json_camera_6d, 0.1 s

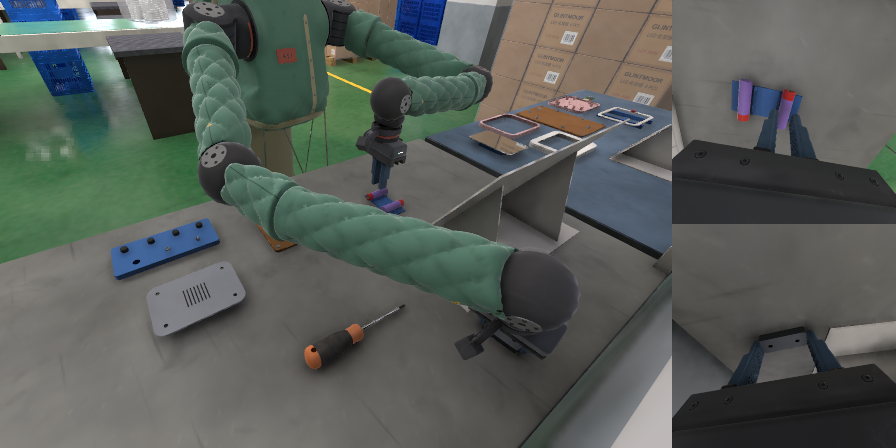R 282 180 511, 30 51 81, -67 -49 56, 59. L 112 -110 794, -3 77 64, -55 -54 63, 17. Camera 473, 3 -77 -64
{"right": {"position": [0.282, 0.180, 0.511], "rotation": [-0.678, 0.710, -0.192, -0.669, -0.487, 0.561], "gripper": 0.059}, "left": {"position": [0.112, -0.110, 0.794], "rotation": [-0.834, 0.334, -0.439, -0.551, -0.544, 0.633], "gripper": 0.017}}

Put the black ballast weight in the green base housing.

{"right": {"position": [0.279, 0.176, 0.504], "rotation": [-0.677, 0.710, -0.194, -0.670, -0.486, 0.561], "gripper": 0.049}, "left": {"position": [0.112, -0.110, 0.794], "rotation": [-0.834, 0.334, -0.439, -0.551, -0.544, 0.633], "gripper": 0.017}}
